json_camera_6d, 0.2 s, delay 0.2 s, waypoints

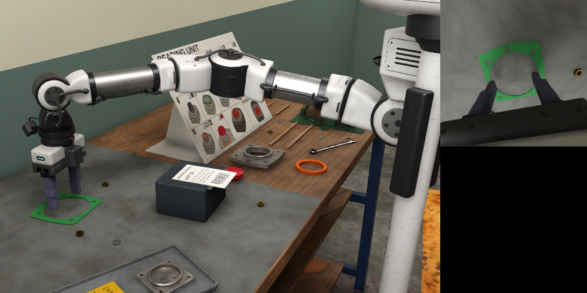R -323 102 1015, -1 93 37, 34 -35 87, 64. Base. Camera 1360, 0 -93 -38
{"arm": {"position": [-0.323, 0.102, 1.015], "rotation": [-0.942, -0.133, 0.309, 0.336, -0.349, 0.875], "gripper": 0.064}, "base": [0.000, 0.000, 0.000]}

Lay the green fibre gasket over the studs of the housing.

{"arm": {"position": [-0.322, 0.112, 1.021], "rotation": [-0.942, -0.134, 0.309, 0.336, -0.349, 0.875], "gripper": 0.064}, "base": [0.000, 0.000, 0.000]}
